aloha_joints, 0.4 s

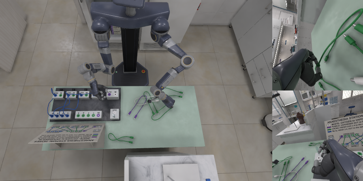R joints -1 32 29 113 34 -104 23, 506 -188 984, 18 74 -64, 97 -24 0, 16, tips 17 25 107, 17 69 108, 6 44 74, -10 40 66, -21 39 59. L joints 33 85 -114 81 45 -93 75, 532 322 809, -30 52 -80, -87 -49 0, 3, tips 18 -33 107, 19 -58 108, 7 -44 64, -10 -41 56, -22 -41 51. Torso joints 510. Base. Camera 853 -33 1963, -36 6 -93, 5 100 4
[0.578, 1.476, -1.991, 1.407, 0.785, -1.620, 1.307, 0.03, 0.018, -0.033, 0.107, 0.019, -0.058, 0.108, 0.007, -0.044, 0.064, -0.010, -0.041, 0.056, -0.022, -0.041, 0.051, -0.026, 0.563, 0.508, 1.979, 0.601, -1.811, 0.408, 0.17, 0.017, 0.025, 0.107, 0.017, 0.069, 0.108, 0.006, 0.044, 0.074, -0.010, 0.040, 0.066, -0.021, 0.039, 0.059, 0.510, 0.000, 0.000, 0.000]

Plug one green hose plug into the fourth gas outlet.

[0.926, 1.665, -1.803, 1.683, 0.884, -1.386, 1.103, 0.00, 0.020, -0.051, 0.096, 0.022, -0.041, 0.097, 0.007, -0.045, 0.063, -0.010, -0.043, 0.055, -0.021, -0.041, 0.051, -0.257, 0.397, 0.425, 2.011, 0.513, -1.553, 0.520, 0.17, 0.017, 0.025, 0.107, 0.017, 0.069, 0.108, 0.006, 0.044, 0.074, -0.010, 0.040, 0.065, -0.021, 0.039, 0.059, 0.509, 0.000, 0.000, 0.000]
